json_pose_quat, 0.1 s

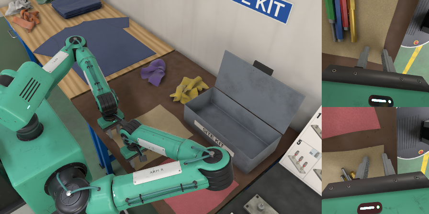R 355 -100 14, -1 0 -100, -100 2 1, 32. L 362 93 18, 1 0 -100, -100 1 -1, 31. Base. Camera 49 -682 1012, 43 56 -71, 78 -62 -2
{"right": {"position": [0.355, -0.100, 0.014], "rotation": [0.004, 0.701, -0.713, 0.000], "gripper": 0.032}, "left": {"position": [0.362, 0.093, 0.018], "rotation": [0.002, -0.703, 0.711, -0.005], "gripper": 0.031}, "base": [0.000, 0.000, 0.000]}

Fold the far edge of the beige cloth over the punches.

{"right": {"position": [0.355, -0.099, 0.014], "gripper": 0.029}, "left": {"position": [0.362, 0.093, 0.017]}}
